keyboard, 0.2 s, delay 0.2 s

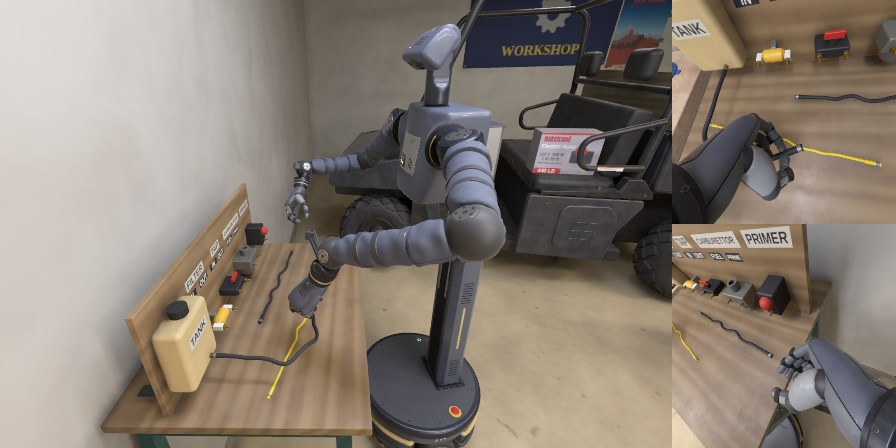R -151 549 1182, 45 64 -61, -88 42 -21, 21, tips 15 29 124, 21 65 125, 4 65 125, -12 65 122, -27 68 110. L -84 584 688, 15 89 42, 87 -32 37, 0, tips 18 -37 106, 19 -56 108, 6 -45 63, -10 -43 56, -22 -41 51. Base. Camera 655, -1 44 90, 100 2 0

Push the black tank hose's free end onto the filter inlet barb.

R> x1 L> a24 f1 s7 i1 q11 l3 thumb -1 3 2 index -1 -3 2
